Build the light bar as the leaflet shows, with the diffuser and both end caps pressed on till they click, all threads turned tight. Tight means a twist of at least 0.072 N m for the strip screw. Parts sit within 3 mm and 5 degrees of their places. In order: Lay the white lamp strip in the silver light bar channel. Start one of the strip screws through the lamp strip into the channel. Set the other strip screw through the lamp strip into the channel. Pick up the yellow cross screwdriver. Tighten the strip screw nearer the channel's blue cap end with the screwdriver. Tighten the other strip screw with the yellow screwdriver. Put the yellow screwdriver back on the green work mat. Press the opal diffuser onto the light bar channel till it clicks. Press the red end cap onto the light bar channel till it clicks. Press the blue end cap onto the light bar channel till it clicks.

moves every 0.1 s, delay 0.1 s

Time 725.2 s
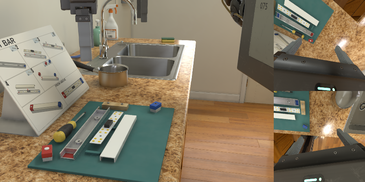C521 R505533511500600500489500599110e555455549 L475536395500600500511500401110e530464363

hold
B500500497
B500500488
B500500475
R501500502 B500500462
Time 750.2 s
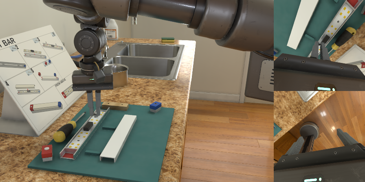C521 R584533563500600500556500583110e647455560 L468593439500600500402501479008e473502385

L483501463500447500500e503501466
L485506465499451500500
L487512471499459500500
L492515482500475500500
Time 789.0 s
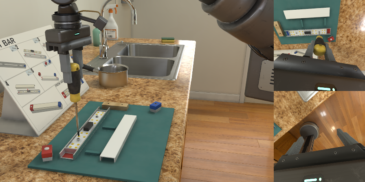C521 R584533563500600500556500583110e647455560 L460560421502600500453501412031e484476366

hold
hold
L500501500500513500500
L499504500500524500500
L499506500500519500500
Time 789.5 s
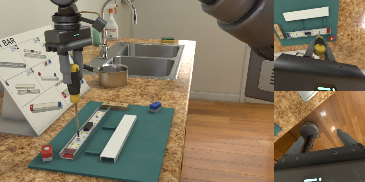C521 R584533563500600500556500583110e647455560 L460560421502600499443501418031e484476366

L500507501500511500500
L500505500500524500500
L501502500500543500500e502494503
L501502500500553500500
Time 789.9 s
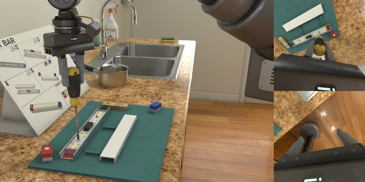C521 R584533563500600500556500583110e647455560 L460562421501600499419501441031e483477367

L500502500500556500500
L500502500500557500500e500501500
L500502500500557500500
L500502499500557500500
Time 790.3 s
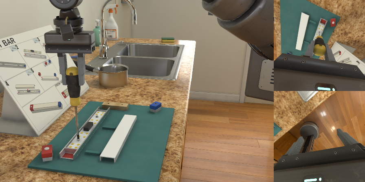C521 R584533563500600500556500583110e647455560 L460562421500600499401500517031e484475368

L500502499500557500500
L500502500500557500500e499503498
L500502500499557500500
L500502499500556500500
